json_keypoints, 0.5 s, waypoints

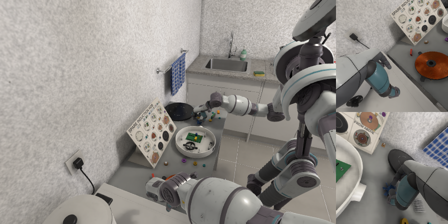R 542 -301 804, 0 -1 -100, 98 -22 1, 6, tips 24 38 134, 27 73 136, 9 54 80. L 522 500 955, 1 0 -100, -95 31 -1, 50, tips 21 -10 153, 21 -106 155, 8 -54 93. Base. Camera 301 879 1702, 33 -76 -56, -93 -37 -4
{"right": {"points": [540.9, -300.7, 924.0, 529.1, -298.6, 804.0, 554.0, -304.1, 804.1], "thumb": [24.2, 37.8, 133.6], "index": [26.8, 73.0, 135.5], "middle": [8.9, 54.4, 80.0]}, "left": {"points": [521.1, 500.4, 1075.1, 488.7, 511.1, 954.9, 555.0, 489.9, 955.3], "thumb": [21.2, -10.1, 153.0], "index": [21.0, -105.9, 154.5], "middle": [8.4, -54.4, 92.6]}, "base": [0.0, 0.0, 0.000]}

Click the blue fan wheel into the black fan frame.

{"right": {"points": [540.1, -279.5, 971.3, 530.9, -278.0, 851.3, 550.4, -282.4, 851.4], "thumb": [24.5, 44.7, 130.9], "index": [28.0, 66.2, 132.3], "middle": [8.9, 55.0, 79.4]}, "left": {"points": [521.3, 500.4, 1074.8, 489.0, 511.1, 954.6, 555.0, 489.9, 955.0], "thumb": [21.2, -10.4, 153.0], "index": [21.0, -106.1, 154.5], "middle": [8.4, -54.0, 91.8]}}
